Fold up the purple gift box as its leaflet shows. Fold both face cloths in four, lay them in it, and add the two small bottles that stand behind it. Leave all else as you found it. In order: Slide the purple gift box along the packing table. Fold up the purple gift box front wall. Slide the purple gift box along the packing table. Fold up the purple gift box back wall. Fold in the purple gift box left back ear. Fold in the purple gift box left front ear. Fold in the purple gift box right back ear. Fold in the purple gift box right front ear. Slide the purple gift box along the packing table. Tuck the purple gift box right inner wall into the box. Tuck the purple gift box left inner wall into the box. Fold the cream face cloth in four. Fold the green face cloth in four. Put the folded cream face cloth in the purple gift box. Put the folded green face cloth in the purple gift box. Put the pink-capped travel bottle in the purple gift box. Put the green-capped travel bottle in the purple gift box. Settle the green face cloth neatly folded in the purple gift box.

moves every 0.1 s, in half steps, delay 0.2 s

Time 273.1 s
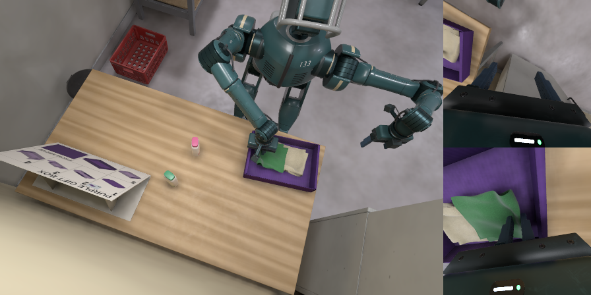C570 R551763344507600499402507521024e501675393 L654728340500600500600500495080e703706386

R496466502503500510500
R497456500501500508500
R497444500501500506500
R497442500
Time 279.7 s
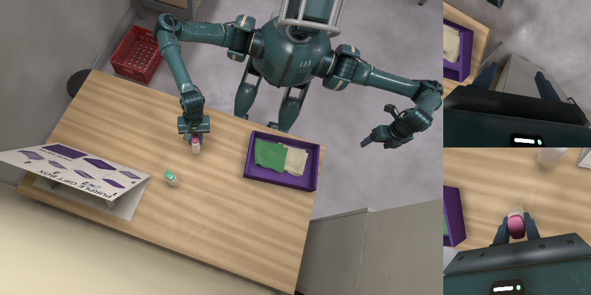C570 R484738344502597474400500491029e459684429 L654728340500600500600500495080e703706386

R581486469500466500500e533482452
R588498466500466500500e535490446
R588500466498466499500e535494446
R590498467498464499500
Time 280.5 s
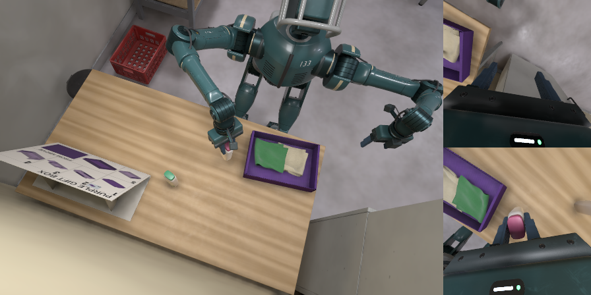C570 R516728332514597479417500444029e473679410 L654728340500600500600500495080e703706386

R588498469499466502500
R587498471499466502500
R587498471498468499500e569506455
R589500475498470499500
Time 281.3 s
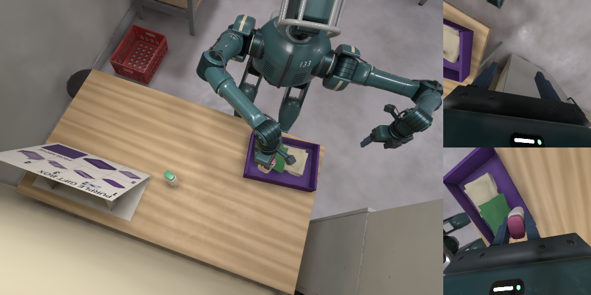C570 R554728320522597488452500412029e500683389 L654728340500600500600500495080e703706386

R589500482500476500500
R579504485499478502500
R567508488497480500500
R542516491498488499500
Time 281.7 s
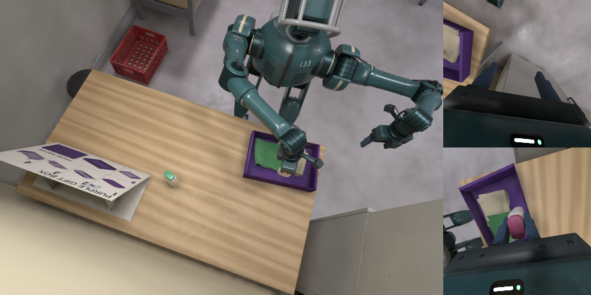C570 R573728316525597493470501405029e520687382 L654728340500600500600500495080e703706386

R519522494
R505516496500498500500
hold
hold
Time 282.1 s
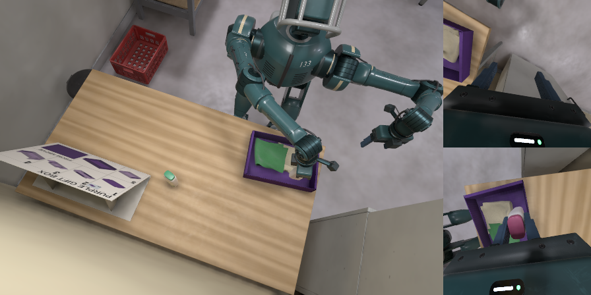C570 R583731314525597494479500402029e531691381 L654728340500600500600500495080e703706386

hold
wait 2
R500510500
R500524500
R498540499
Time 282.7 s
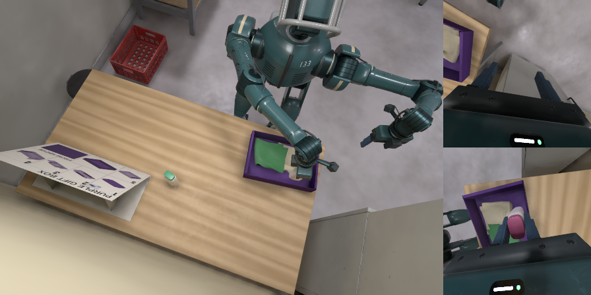C570 R583732314525597495480500402029e532692381 L654728340500600500600500495080e703706386

R498548499500502500500
R498548499
R500542497
R501532498
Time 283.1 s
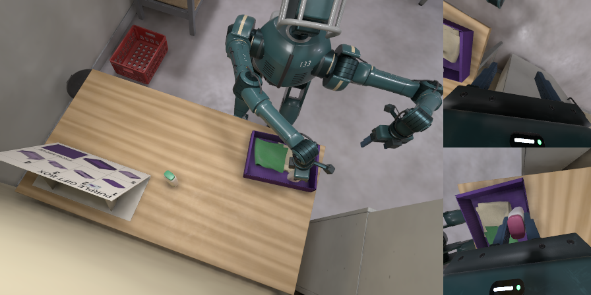C570 R583740314525597494479500402029e529694380 L654728340500600500600500495080e703706386

R500522500
hold
hold
R500500500
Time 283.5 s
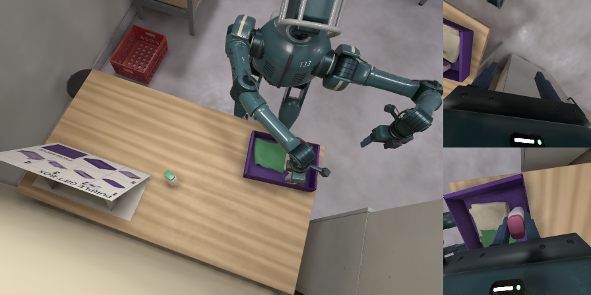C570 R583747314525597494479500402029e527698379 L654728340500600500600500495080e703706386

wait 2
R500502500
R500504500
R500506500
R500506500
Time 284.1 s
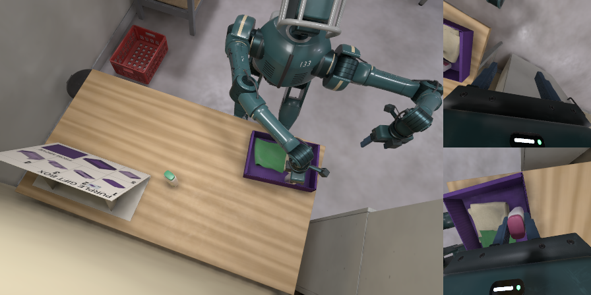C570 R583748314525597494479500402029e527698379 L654728340500600500600500495080e703706386

R500506500
R500504500
R500500500
hold
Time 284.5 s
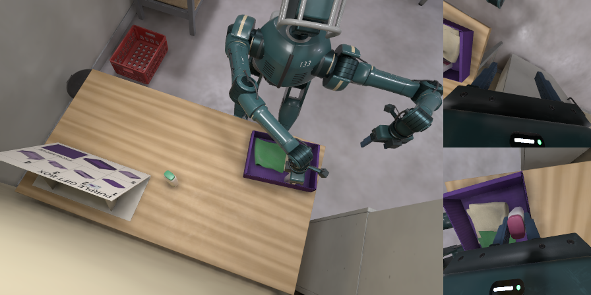C570 R583749314525597494479500402029e527698378 L654728340500600500600500495080e703706386

hold
hold
hold
hold
R500500500500500500523
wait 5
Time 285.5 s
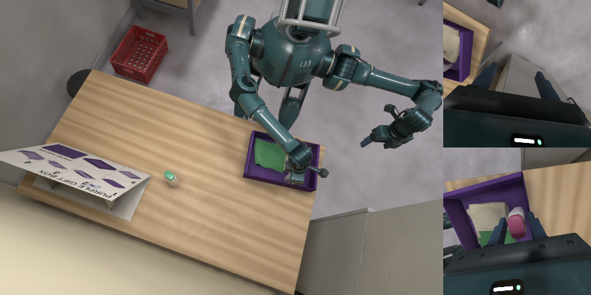C570 R583749314525597494479500402048e527699378 L654728340500600500600500495080e703706386

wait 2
R494480501
R488456503
R479428504
R474416505500502500503
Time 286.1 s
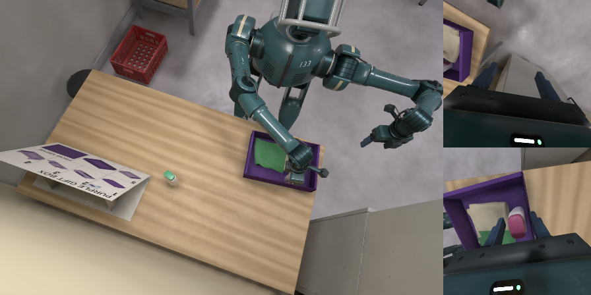C570 R582746314525597494479500402052e526696379 L654728340500600500600500495080e703706386

R456430505500512500500
R440456507501524498500
R429480504501534498500
R428492503500536500504
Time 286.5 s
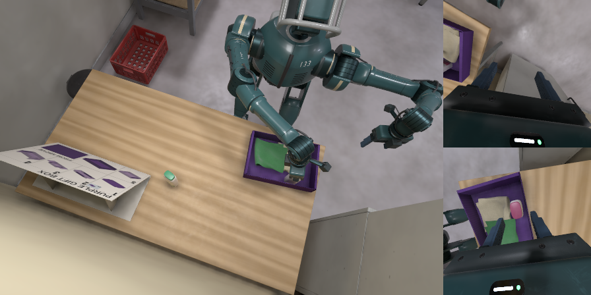C570 R575731315525597492473499404055e519689382 L654728340500600500600500495080e703706386

R428496503498536499500
R426496505498536499500
R425496503500536500500
R428496503501536498504
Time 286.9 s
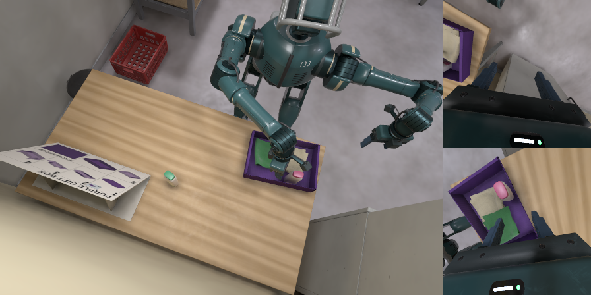C570 R561729315523596486452499413059e507686385 L654728340500600500600500495080e703706386

R428498503501536498500e454484528
R426498505500536500503
R426496505500536500500
R426496505500536500500
